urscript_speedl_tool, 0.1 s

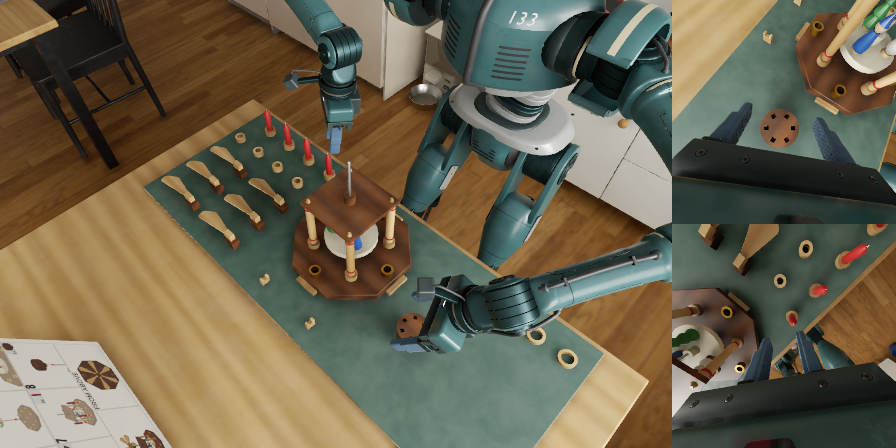R -38 698 749, -11 99 -2, -16 0 99, 34. L 89 761 377, -56 78 29, 44 -2 90, 85. Base. Camera 833, -4 79 61, 100 5 0

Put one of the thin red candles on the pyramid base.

speedl(in_tool([0.038, 0.035, 0.072, -0.10, -0.31, 0.48]), a=5) # right
rq_move(177) # right
speedl(in_tool([-0.001, -0.004, 0.000, 0.00, 0.00, 0.00]), a=5) # left
rq_move(57) # left
set_base([0.000, 0.000, 0.00])
